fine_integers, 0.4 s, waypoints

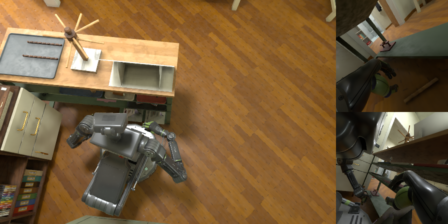R 200 -80 483, -7 82 -57, 29 56 77, 24, tips 15 27 125, 24 67 126, 7 66 125, -10 40 66, -21 39 60. L 196 434 147, 15 22 -96, -41 -87 -26, 22, tips 15 -29 125, 24 -65 126, 6 -65 125, -10 -40 66, -21 -39 59. Base. Camera -129 -365 2169, 29 9 -95, 35 -94 2
20045,-8013,48278,-3448,-26017,-13365,2418,1484,2734,12452,2355,6677,12583,657,6626,12512,-988,4030,6620,-2146,3879,6003,19587,43447,14735,-28179,6365,-1496,2158,1516,-2853,12457,2388,-6481,12557,603,-6542,12544,-985,-4000,6601,-2120,-3906,5938,0,0,0

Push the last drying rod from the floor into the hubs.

20035,-8039,48260,-3449,-26013,-13364,2418,1484,2734,12452,2355,6677,12583,657,6626,12512,-988,4030,6620,-2146,3879,6003,21397,42537,6676,-30714,5218,-208,2169,1506,-2868,12455,2391,-6476,12558,679,-6584,12548,-1000,-3987,6670,-2062,-3895,5936,11,23,-2
